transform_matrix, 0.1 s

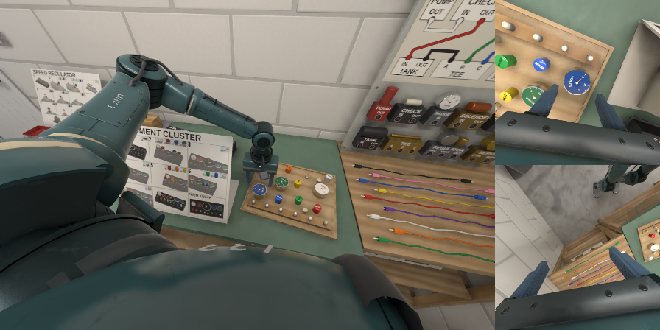R 313 -475 445, 0 0 -100, 0 100 0, 110. L 447 200 75, 0 -1 -100, -34 94 -1, 68. Base. Head 31 47. Camera 97 41 574, 58 35 -73, 52 -86 0
right matrix: -1.000 0.001 0.001 0.313 0.001 1.000 -0.001 -0.475 -0.001 -0.001 -1.000 0.445; gripper: 0.110
left matrix: -0.942 -0.336 -0.004 0.447 -0.336 0.942 -0.011 0.200 0.008 -0.009 -1.000 0.075; gripper: 0.068
base: 0.000 0.000 0.000
head: 0.541 0.821

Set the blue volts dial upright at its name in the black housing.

left matrix: -0.953 -0.303 -0.004 0.437 -0.303 0.953 -0.011 0.192 0.008 -0.009 -1.000 0.068
head: 0.540 0.820
